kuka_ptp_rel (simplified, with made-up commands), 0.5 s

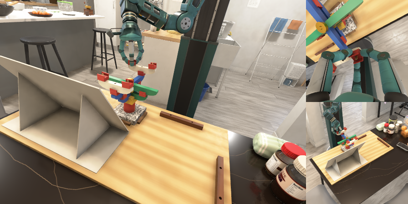R joints 53 14 95 44 -102 113, 367 -244 220, 1 10 -99, -89 -46 -5, 25, tips 0 -22 151, 16 9 150, -19 11 151. Torso joints 831. Base. Camera 977 51 444, -81 -23 -54, -34 93 12

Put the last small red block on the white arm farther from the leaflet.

PTP_REL {A1 0.04, A2 -0.01, A3 0.60, A4 0.10, A5 -0.41, A6 0.37}
GRIP(29.9)
SET_thumb({thumb_x 0.0, thumb_y -14.9, thumb_z 5.7})
SET_index({index_x 9.6, index_y 7.7, index_z 4.5})
SET_middle({middle_x -15.4, middle_y 13.0, middle_z 7.9})
